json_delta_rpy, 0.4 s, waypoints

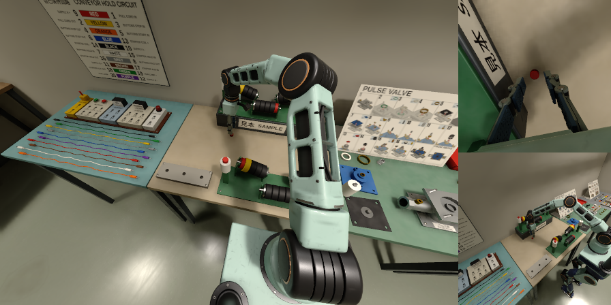R 588 266 61, 0 -1 -100, -100 10 0, 42. Base. Camera -8 151 657, 58 13 -80, 21 -98 0

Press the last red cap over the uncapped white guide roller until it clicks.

{"arm": {"position": {"x": 1.0, "y": 0.8, "z": -36.8}}, "base": {"forward": -0.1, "left": 0.2, "turn_left": 0.0}}
